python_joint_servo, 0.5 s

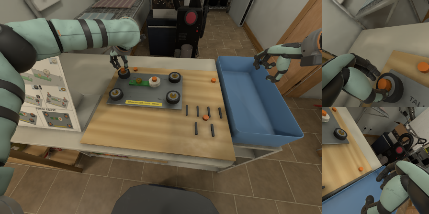R joints 90 90 -60 118 107 -74 55, 527 -253 184, 0 0 -100, 94 34 0, 22, tips 13 16 90, 14 63 91, 5 37 62. L joints 108 51 -96 75 110 -112 154, 649 262 86, 0 0 -100, -34 -94 0, 29, tips 12 -19 104, 18 -60 105, 3 -60 105. Torso joints 163. Base. Head 7 42. Camera 195 10 445, 56 9 -82, 12 -99 -3
right.servo_j([1.570, 1.577, -1.047, 2.052, 1.864, -1.296, 0.966])
right.gripper.move(0.022)
right.move_thumb(0.013, 0.016, 0.090)
right.move_index(0.014, 0.063, 0.091)
right.move_middle(0.005, 0.037, 0.062)
left.servo_j([1.886, 0.891, -1.684, 1.314, 1.926, -1.963, 2.681])
left.gripper.move(0.029)
left.move_thumb(0.012, -0.019, 0.104)
left.move_index(0.018, -0.060, 0.105)
left.move_middle(0.003, -0.060, 0.105)
torso.move(0.163)
base.move(0.000, 0.000, 0.000)
head.move(0.127, 0.730)

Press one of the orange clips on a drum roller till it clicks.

right.move_thumb(0.013, 0.016, 0.091)
left.servo_j([1.868, 0.884, -1.686, 1.314, 1.906, -1.945, 2.684])
left.move_middle(0.003, -0.061, 0.105)
